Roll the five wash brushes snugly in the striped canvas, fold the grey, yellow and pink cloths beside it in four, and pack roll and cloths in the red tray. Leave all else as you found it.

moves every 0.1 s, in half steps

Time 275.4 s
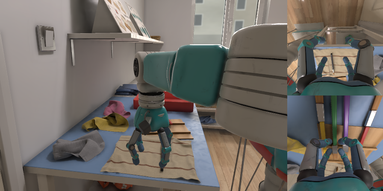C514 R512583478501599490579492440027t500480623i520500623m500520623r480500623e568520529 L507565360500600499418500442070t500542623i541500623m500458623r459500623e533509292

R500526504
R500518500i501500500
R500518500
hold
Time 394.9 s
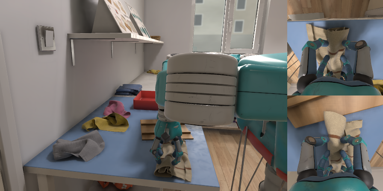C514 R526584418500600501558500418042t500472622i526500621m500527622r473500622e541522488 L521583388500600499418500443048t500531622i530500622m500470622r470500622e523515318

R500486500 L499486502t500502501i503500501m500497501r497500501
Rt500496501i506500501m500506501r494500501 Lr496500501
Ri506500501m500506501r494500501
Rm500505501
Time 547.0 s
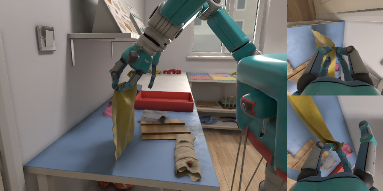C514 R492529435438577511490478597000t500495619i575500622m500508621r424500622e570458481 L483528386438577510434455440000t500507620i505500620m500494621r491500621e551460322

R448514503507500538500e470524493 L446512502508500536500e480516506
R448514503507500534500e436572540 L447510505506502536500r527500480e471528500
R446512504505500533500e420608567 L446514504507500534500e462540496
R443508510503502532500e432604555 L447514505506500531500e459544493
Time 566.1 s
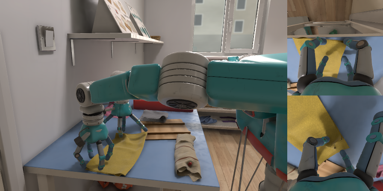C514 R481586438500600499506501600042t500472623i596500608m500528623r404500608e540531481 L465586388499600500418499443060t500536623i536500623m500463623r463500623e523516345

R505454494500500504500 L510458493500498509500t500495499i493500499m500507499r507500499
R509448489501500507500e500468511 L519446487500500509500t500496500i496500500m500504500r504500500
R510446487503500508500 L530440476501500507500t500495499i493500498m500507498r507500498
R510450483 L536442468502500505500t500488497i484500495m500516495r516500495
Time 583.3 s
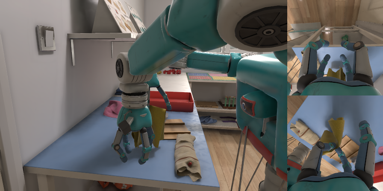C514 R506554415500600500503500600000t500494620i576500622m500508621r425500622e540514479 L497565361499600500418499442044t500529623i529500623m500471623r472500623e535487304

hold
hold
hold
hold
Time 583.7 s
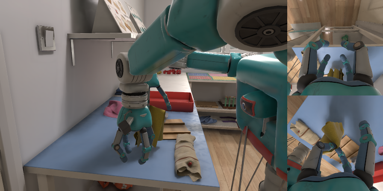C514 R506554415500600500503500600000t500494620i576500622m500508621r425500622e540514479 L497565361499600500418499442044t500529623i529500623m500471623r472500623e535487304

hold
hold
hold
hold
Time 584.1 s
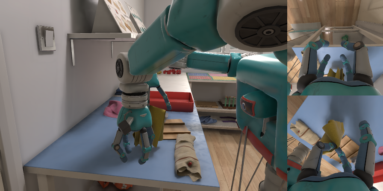C514 R506554415500600500503500600000t500494620i576500622m500508621r425500622e540514479 L497565361499600500418499442044t500529623i529500623m500471623r472500623e535487304

hold
hold
hold
hold
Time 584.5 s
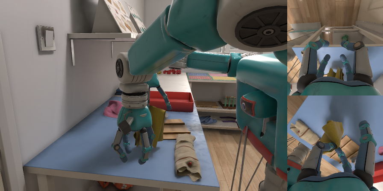C514 R506554415500600500503500600000t500494620i576500622m500508621r425500622e540514478 L497565361499600500418499442044t500529623i529500623m500471623r472500623e535487304

hold
hold
hold
hold
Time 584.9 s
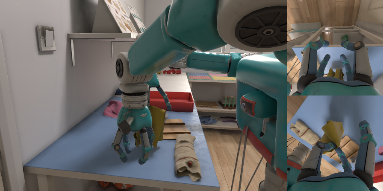C514 R506554415500600500503500600000t500494620i576500622m500508621r425500622e540514478 L497565361499600500418499442044t500529623i529500623m500471623r472500623e535487304

hold
hold
hold
hold
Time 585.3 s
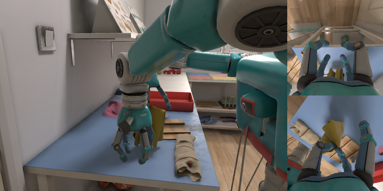C514 R506554415500600500503500600000t500494620i576500622m500508621r425500622e540514479 L497565361499600500418499442044t500529623i529500623m500471623r472500623e535487304

hold
hold
hold
hold
hold
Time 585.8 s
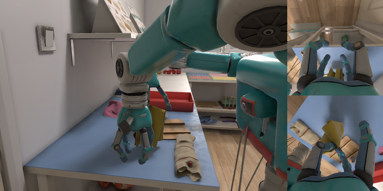C514 R506554415500600500503500600000t500494620i576500622m500508621r425500622e540514479 L497565361499600500418499442044t500529623i529500623m500471623r472500623e535487304

hold
hold
hold
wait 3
R508490512500490500500e505486518
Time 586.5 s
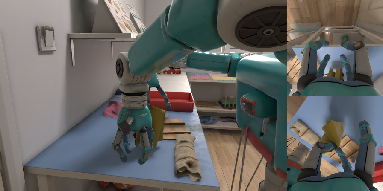C514 R506554415500600500503500600000t500494620i576500622m500508621r425500622e540514479 L497565361499600500418499442044t500529623i529500623m500471623r472500623e535487304

R515486524499480497500e510474533
R519484530497476497500
R521486531497476497500
R522486529497478497500
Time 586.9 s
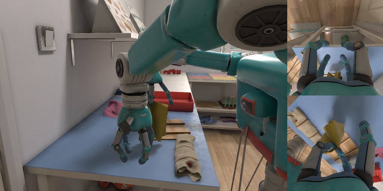C514 R509551421502600499487502599000t500494620i576500622m500508620r425500622e541511486 L497565361499600500418499442044t500529623i529500623m500471623r472500623e535487304

R525488528499478497500e510490533
R525490528499476497500e511482534
R525490528498476495500e515486531
R526488529498476495500
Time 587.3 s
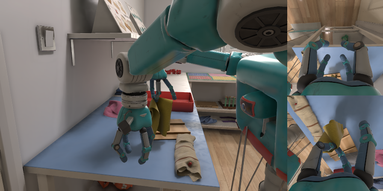C514 R514549427505600498470504595000t500494620i576500622m500508620r425500622e544508493 L497565361499600500418499442044t500529623i529500623m500471623r472500623e535487304

R527492527497478497500
R525492527497478497500
R527494527498476495500
R527494527500476496500
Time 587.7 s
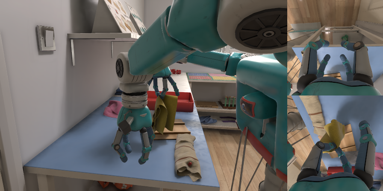C514 R520548433509600497455507589000t500494620i576500622m500508620r425500622e546509499 L497565361499600500418499442044t500529623i529500623m500471623r472500623e535487304

R528494526499476497500
R528496526497476497500
R528498526497478497500e517494530
R528498526497478497500e520482529
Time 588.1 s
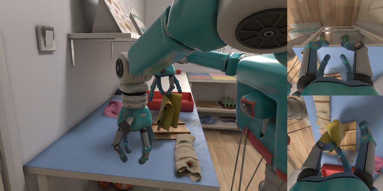C514 R525548439512599497440510580000t500494620i576500622m500508620r425500622e549509506 L497565361499600500418500442044t500529623i529500623m500471623r472500623e535487304

R529496524499476497500e519484526
R528498526500476496500
R528500526498478495500
R530500526497478497500
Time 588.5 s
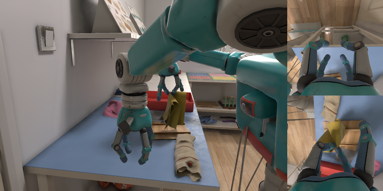C514 R531548445515599498428513568000t500494620i576500622m500507620r425500622e553508511 L497565361499600500418500442044t500529623i529500623m500471623r472500623e535487304

R531500525497476497500
R529500524499476497500
R529502524499476497500
R528504526498478495500
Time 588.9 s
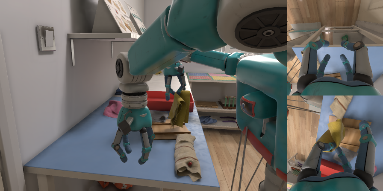C514 R537549450517598499417515554000t500494620i576500622m500507620r425500622e557509516 L497565361499600500418499442044t500529623i529500623m500471623r472500623e535487304

R528504526498478495500
R526506525497476497500e521498522
R526508525497476497500e526486525
R526508525499478497500e523490521
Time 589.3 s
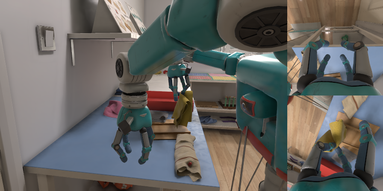C514 R543551456521598500410519539000t500494621i576500622m500507620r425500622e561509521 L497565361499600500418499442044t500529623i529500623m500471623r472500623e535487304

R523510523499480497500
R513506515499486497500
R506500507m500476482
hold
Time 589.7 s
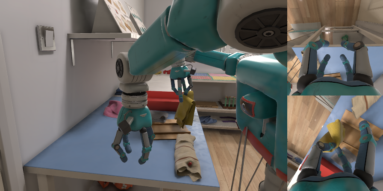C514 R545552459522597501407521529000t500494621i576500622m500507620r425500622e564509524 L497565361499600500418499442044t500529623i529500623m500471623r472500623e535487304

hold
R501498498
hold
hold
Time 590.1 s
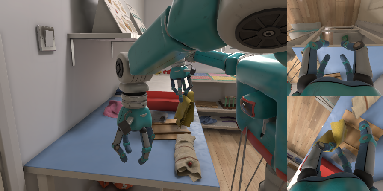C514 R545552459522597501407521529000t500494621i576500622m500507620r425500622e564509524 L497565361499600500418499442044t500529623i529500623m500471623r472500623e535487304

hold
hold
hold
hold
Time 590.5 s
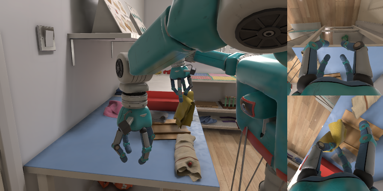C514 R545552459522597501407521529000t500494621i576500622m500507620r425500622e564509524 L497565361499600500418499442044t500529623i529500623m500471623r472500623e535487304

hold
hold
hold
hold
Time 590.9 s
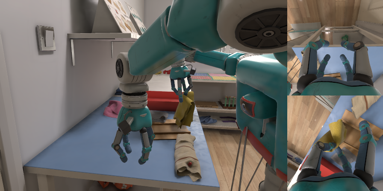C514 R545552459522597501407521529000t500494621i576500622m500507620r425500622e564509524 L497565361499600500418499442044t500529623i529500623m500471623r472500623e535487304

hold
hold
hold
hold
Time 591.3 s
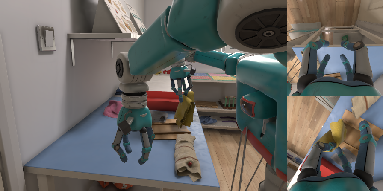C514 R545552459522597501407521529000t500494621i576500622m500507620r425500622e564509524 L497565361499600500418499442044t500529623i529500623m500471623r472500623e535487304

hold
hold
R498504499500498500500
R492512499500496500500
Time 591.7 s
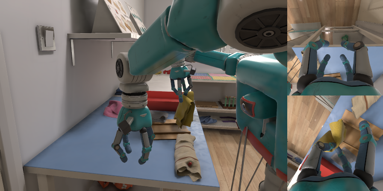C514 R545553459522597501407521529000t500494621i576500622m500507620r425500622e563510524 L497565361499600500418499442044t500529623i529500623m500471623r472500623e535487304

R489516500498494499500
R489516500
R490512498497494501500
R488510497499494502500
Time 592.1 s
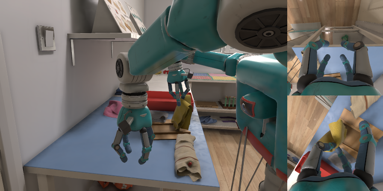C514 R542557459522597501406522525000t500494621i576500622m500507620r425500622e562512523 L497565361499600500418499442044t500529623i529500623m500471623r472500623e535487304

R487508499500492500500
R487508501498492499500
R487508501497494501500
R487506499497494501500
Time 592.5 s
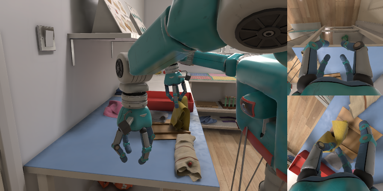C514 R539559459522597501404522520000t500494621i576500622m500507620r425500622e561514522 L497565361499600500418499442044t500529623i529500623m500471623r472500623e535487304

R487506499500492500500
R487506499500492500500
R487506499499494502500
R487504499498494504500
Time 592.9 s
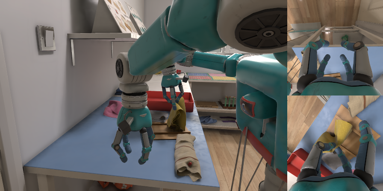C514 R536561458522598501404522515000t500494621i576500622m500507620r425500622e560515521 L497565361499600500418499442044t500529623i529500623m500471623r472500623e535487304

R487504501498494504500
R487506501497492501500
R487506499497492501500
R487506499498494504500
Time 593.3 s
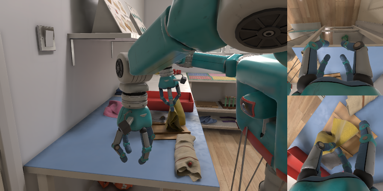C514 R533563458521598501403521509000t500494621i576500622m500507620r425500622e559517520 L497565361499600500418499442044t500529623i529500623m500471623r472500623e535487304

R487506499498494504500
R487508499499492502500
R487508501499492502500
R487506501498494504500
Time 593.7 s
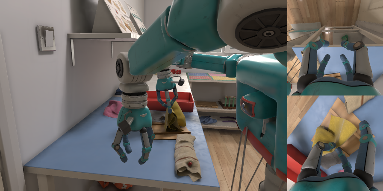C514 R530565458519598501402519504000t500494621i576500622m500507620r425500622e558518520 L497565361499600500418499442044t500529623i529500623m500471623r472500623e535487304

R487506499498494504500
R490506498499494502500
R494504499499496502500
hold
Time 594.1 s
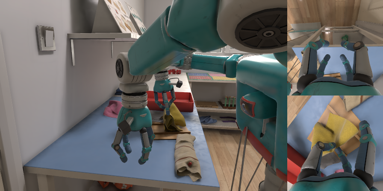C514 R527567458517598501402517500000t500494621i576500622m500507620r425500622e557519519 L497565361499600500418499442044t500529623i529500623m500471623r472500623e535487304

hold
hold
hold
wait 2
R503482499
